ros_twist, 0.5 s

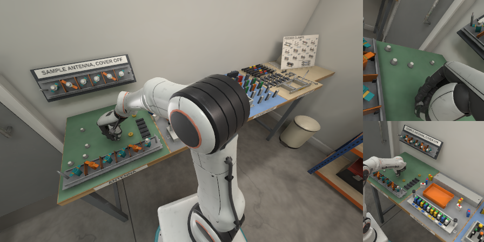R 560 327 33, 4 5 -100, 58 81 6, 4, tips 22 53 176, 34 78 178, 9 78 178, -14 57 90, -30 56 81. Base. Camera 19 132 611, 67 -23 -71, -32 -95 0

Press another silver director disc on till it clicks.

twist: {linear: {x: -0.096, y: -0.080, z: 0.145}, angular: {x: 0.01, y: -0.01, z: -0.10}}
gripper: {position: 0.000}
thumb: {thumb_x: 0.000, thumb_y: 0.006, thumb_z: -0.002}
index: {index_x: -0.002, index_y: -0.006, index_z: -0.002}
middle: {middle_x: 0.000, middle_y: -0.003, middle_z: -0.002}
ring: {ring_x: 0.001, ring_y: 0.002, ring_z: -0.013}
little: {little_x: -0.001, little_y: 0.005, little_z: -0.011}
cmd_vel: {linear: {x: 0.000, y: 0.000}, angular: {z: 0.000}}
